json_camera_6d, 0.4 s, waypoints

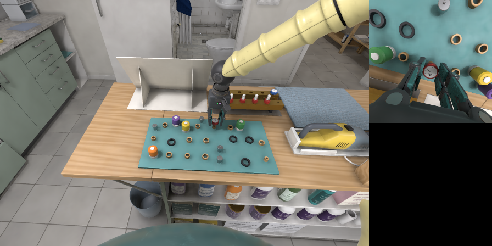R 137 -16 796, 0 70 72, -100 -3 2, 33. Base. Camera 622, 0 -70 -72
{"arm": {"position": [0.137, -0.016, 0.796], "rotation": [-0.035, 0.718, -0.695, -0.999, -0.026, 0.023], "gripper": 0.033}, "base": [0.000, 0.000, 0.000]}

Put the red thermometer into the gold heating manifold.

{"arm": {"position": [0.186, -0.065, 0.772], "rotation": [-0.034, 0.718, -0.695, -0.999, -0.025, 0.023], "gripper": 0.000}, "base": [0.000, 0.000, 0.000]}
